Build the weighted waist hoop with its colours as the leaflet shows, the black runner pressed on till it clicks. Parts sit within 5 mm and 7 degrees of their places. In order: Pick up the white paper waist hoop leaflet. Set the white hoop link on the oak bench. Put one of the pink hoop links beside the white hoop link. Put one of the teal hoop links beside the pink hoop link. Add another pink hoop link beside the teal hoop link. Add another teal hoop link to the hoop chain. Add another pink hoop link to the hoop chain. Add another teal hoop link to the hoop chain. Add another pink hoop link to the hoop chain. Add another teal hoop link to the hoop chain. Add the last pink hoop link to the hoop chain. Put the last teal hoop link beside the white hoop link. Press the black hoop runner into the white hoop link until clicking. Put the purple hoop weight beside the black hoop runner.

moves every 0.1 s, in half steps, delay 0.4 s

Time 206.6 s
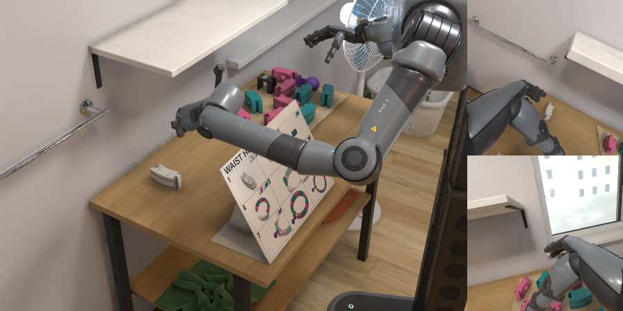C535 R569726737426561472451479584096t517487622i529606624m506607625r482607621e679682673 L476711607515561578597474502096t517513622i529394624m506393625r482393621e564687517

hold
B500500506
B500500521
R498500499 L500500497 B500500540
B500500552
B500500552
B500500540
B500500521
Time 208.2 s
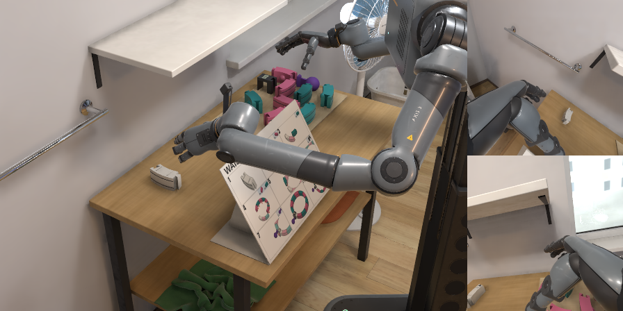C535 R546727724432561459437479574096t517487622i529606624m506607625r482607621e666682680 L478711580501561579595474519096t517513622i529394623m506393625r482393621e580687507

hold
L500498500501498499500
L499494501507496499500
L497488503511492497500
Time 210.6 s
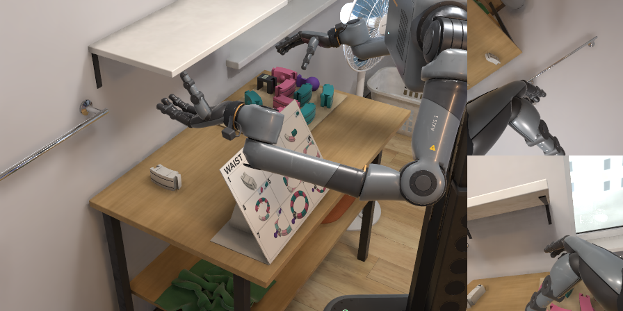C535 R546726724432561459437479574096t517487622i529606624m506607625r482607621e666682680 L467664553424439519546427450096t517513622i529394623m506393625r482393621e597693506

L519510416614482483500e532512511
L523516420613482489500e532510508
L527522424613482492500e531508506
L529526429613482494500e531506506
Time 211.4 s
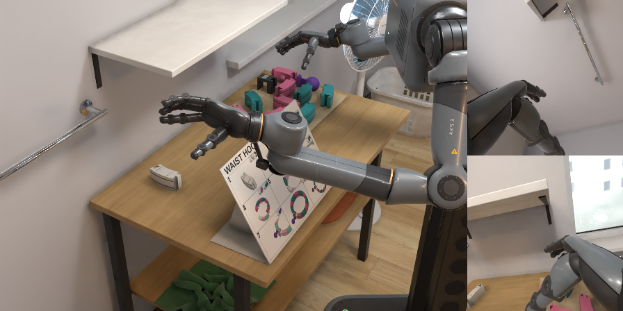C535 R546726724432561459437479574096t517487622i529606624m506607625r482607621e666682680 L475669513421514440558546433096t517513622i529394623m506393625r482393621e610696507

L535528453594474512500e527500505
L535528456589474512500e525500503
L535528458585472513500e524500505
L535526464577470515500e523500503
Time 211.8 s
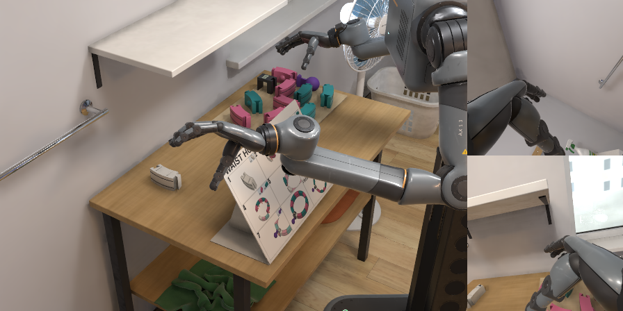C535 R546726724432561459437479574096t517487622i529606624m506607625r482607621e666682680 L483678501428554456561579497096t517513622i529394623m506393625r482393621e617696508

L535526467570470513500e521500502
L533526468565472513500e520500503
L532524473559472513500e520498503
L532522475553472513500e517498503
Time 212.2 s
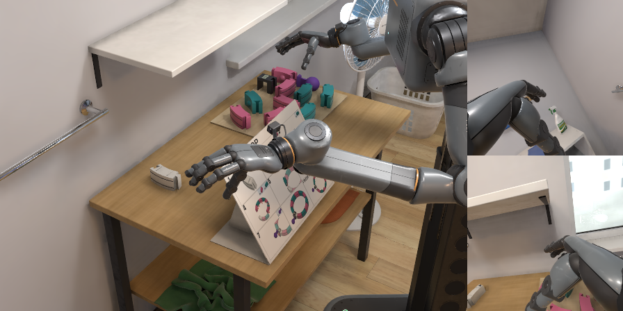C535 R546726724432561459437479574096t517487622i529606624m506607625r482607621e666682680 L491684492427566481546567559096t517513622i529394623m506393625r482393621e623696509

L530520477546472511500e516498502
L526518481539476509500e513498502
L523516484534478509500e511498500
L520516486530480508500e508498500
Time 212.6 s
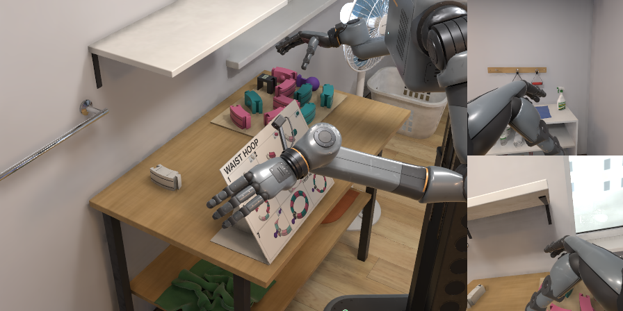C535 R546726724432561459437479574096t517487622i529606624m506607625r482607621e666682680 L499690487423563496524535590096t517513622i529394623m506393625r482393621e627696510

L516512488524484505500e506498500
L512508492517488503500e506498500
L509506495511492503500e506498500
L506504497
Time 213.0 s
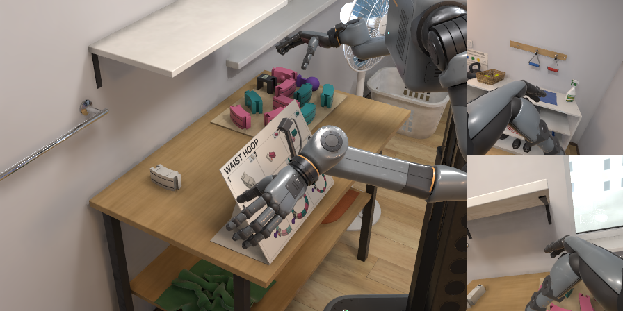C535 R546726724432561459437479574096t517487622i529606624m506607625r482607621e666682680 L504693483418558499506510599096t517513622i529394623m506393625r482393621e630696510

hold
hold
hold
hold
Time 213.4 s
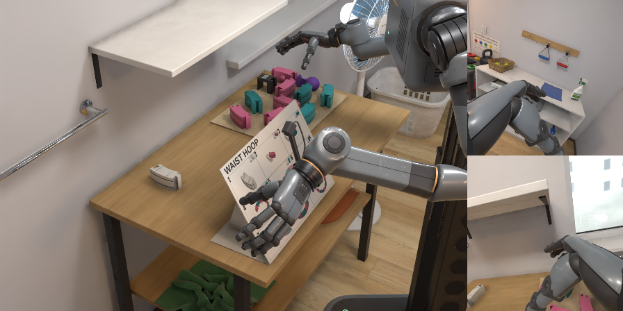C535 R546726724432561459437479574096t517487622i529606624m506607625r482607621e666682680 L506695482417556499500500600096t517513622i529394623m506393625r482393621e631695510

R498494507500506500500
R498486518500516503500
R499478528498526504500
R500470538497536508500
R507462548497544508500
R517456556496552510500
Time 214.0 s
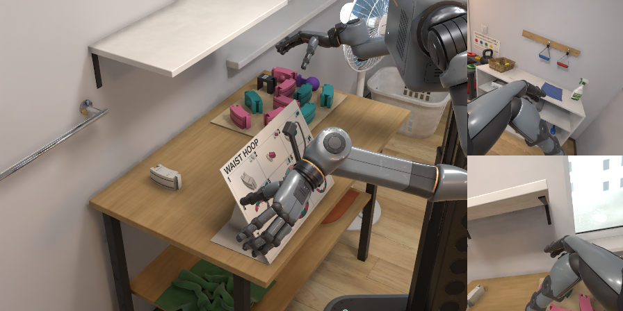C535 R546725725430561462439479577096t517487622i529606623m506607625r482607621e666682679 L506695482417556499500501600096t517513622i529394623m506393625r482393621e631695510

R530454557491558511500
R544454558490562512500e509500469
R557454557490564512500
R567458547488564511500e505504465
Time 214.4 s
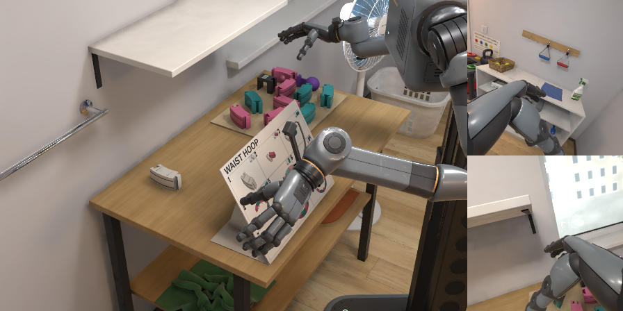C535 R546718735419556483465478591096t517487622i529606623m506607625r482607621e668682675 L506695482417556499500501600096t517513622i529394623m506393625r482393621e631695510

R574462537487562510500e506500469
R576468527487558510500e504500472
R573476519488550508500e503500475
R565482510490542507500e502500479
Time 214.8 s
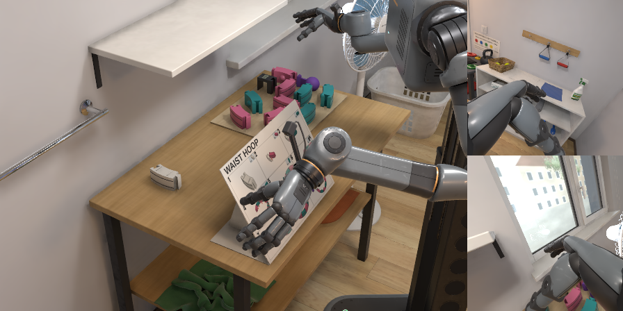C535 R557708749414549518512485598096t517487622i529606623m506607625r482607621e670681669 L506695482417556499500501600096t517513622i529394623m506393625r482393621e631695510

R551486504493534504500e500502486
R535490502494524503500e500502492
R520496501496514501500e499502496
Re499500499
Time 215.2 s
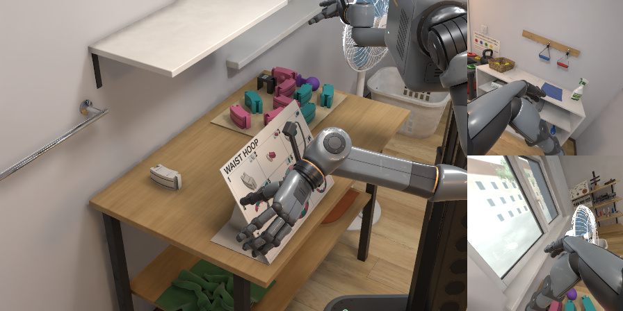C535 R571702755423546544547495588096t517487622i529606623m506607625r482607621e671681664 L506695482417556499500501600096t517513622i529394623m506393625r482393621e631695510

hold
hold
R500500500
hold
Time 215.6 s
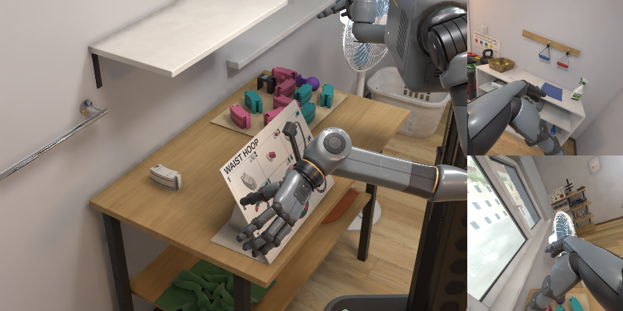C535 R580700756432547556563500577096t517487622i529606623m506607625r482607621e671681662 L506695482417556499500501600096t517513622i529394623m506393625r482393621e631695510

R500504500 L500504500
R500514500e500514500 L500512500e497514500
R500522500e500526500 L500522500e499526499
R500528500e500534500 L500530500e499534499
R500536500e500538500 L500536500e499538499
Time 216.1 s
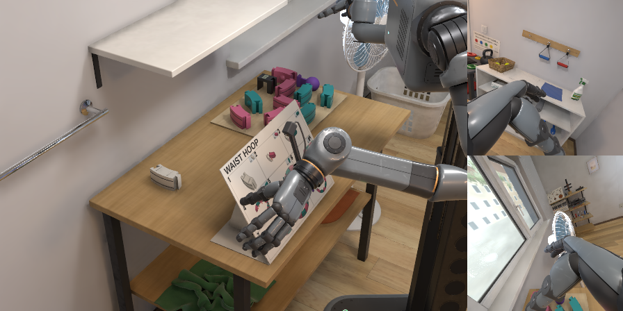C535 R580700756432547556563500577096t517487622i529606623m506607625r482607621e671681662 L506695482417556499500501600096t517513622i529394623m506393625r482393621e631695511

R500546500e500542500 L500544500e499542501
R500552500e497544497 L500552500e501544504
R500550500e497544497 L500552500e501544504
R500544500e499542499 L500544500e500542500
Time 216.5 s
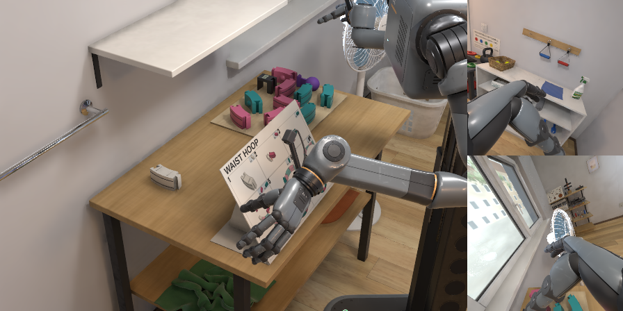C535 R580707756432547556563500577096t517487622i529606623m506607625r482607621e671688662 L506702482417556499500501600096t517513622i529394623m506393625r482393621e631702510

R500540500e500542500 L500540500e499540499
R500540500e500542500 L500540500e499542499
R500540500e500542500 L500540500e500542500
R500542500e500542500 L500542500e499542501
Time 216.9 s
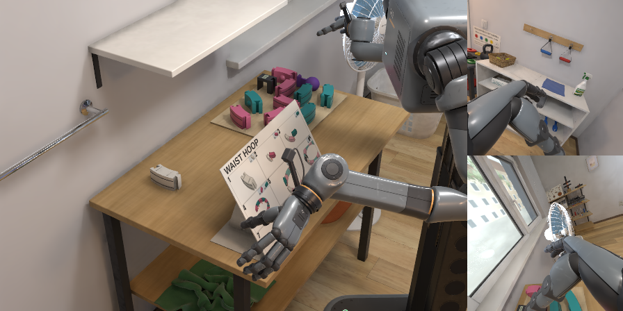C535 R580718756432547556563500577096t517487622i529606623m506607625r482607621e671698661 L506712482417556499500501600096t517513622i529394623m506393625r482393621e632712511

R500544500e500542500 L500544500e499542501
R500542500e500542500 L500540500e499542499
R500542500e500542500 L500540500e499542499
R500542500e500542500 L500542500e500542500
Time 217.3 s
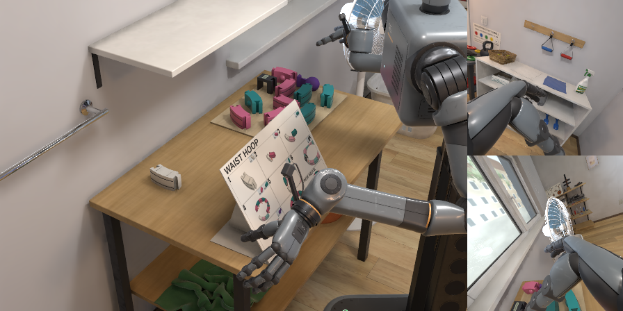C535 R580727756432547556563500577096t517487622i529606623m506607625r482607621e671707661 L506722482417556499500501600096t517513622i529394623m506393625r482393621e632721511

R500540500e500542500 L501542501e500542500
R500542500e500542500 L501542501e500542500
R500544500e500542500 L500542500e499542501
R500540500e500540500 L500540500e497540500
